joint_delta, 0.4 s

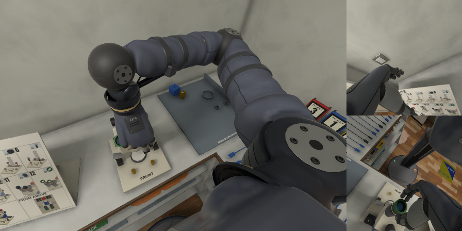R joints 88 40 -75 131 103 -101 -72, 353 -141 276, 50 -16 -85, -82 21 -53, 38, tips 15 20 124, 24 73 125, 6 72 125, -10 42 58, -22 41 52. L joints 103 47 -70 104 75 -96 54, 550 201 443, 0 0 -100, -100 0 0, 96, tips 15 12 123, 21 -106 124, 4 -106 125, -13 -107 122, -28 -104 102. Torso joints 737. Base. Head -40 50. Camera 109 -49 644, 49 -41 -77, -64 -76 0

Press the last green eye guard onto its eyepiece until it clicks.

R505511518503522502487499t500501500i500499500m500499500r500498508l501499506 B500500500 E500499
